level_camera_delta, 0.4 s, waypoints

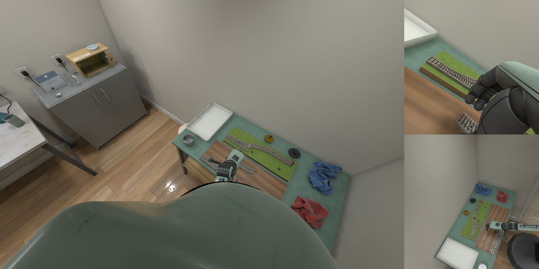R 194 862 397, 10 97 21, 63 -23 74, 51, tips 20 21 149, 31 92 150, 8 91 150, -13 48 79. Base. Camera 946, 0 82 57, 100 0 0

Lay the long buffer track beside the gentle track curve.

R419526467476497511501t500500500r500500500
